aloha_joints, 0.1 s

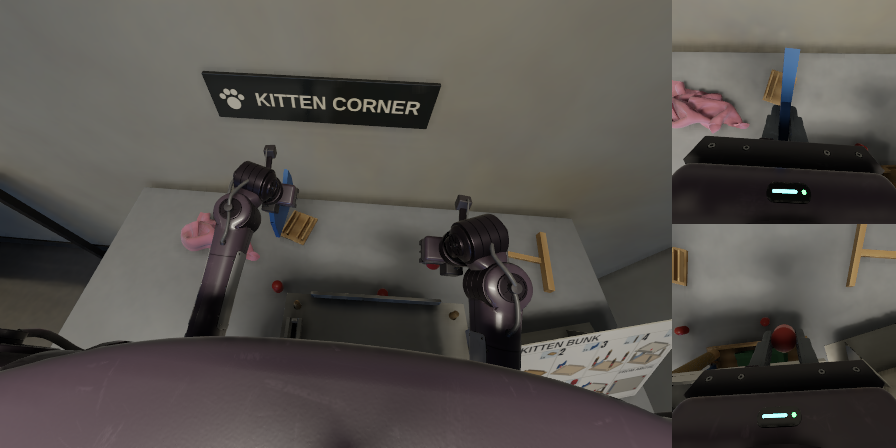R joints -16 -4 1 128 -24 -97 21, 400 -194 302, 26 0 -97, 0 -100 0, 32. L joints 3 1 -2 103 -14 -80 12, 550 191 276, 44 -4 -90, -8 -100 0, 12. Torso joints 943. Base. Camera 123 7 879, 52 5 -85, 10 -100 0
[0.058, 0.021, -0.037, 1.797, -0.240, -1.392, 0.205, 0.11, -0.278, -0.070, 0.019, 2.233, -0.421, -1.701, 0.368, 0.29, 0.943, 0.000, 0.000, 0.000]

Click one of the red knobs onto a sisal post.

[0.000, 0.057, -0.100, 1.923, -0.187, -1.460, 0.274, 0.00, -0.277, -0.069, 0.019, 2.232, -0.421, -1.701, 0.369, 0.00, 0.943, 0.000, 0.000, 0.000]
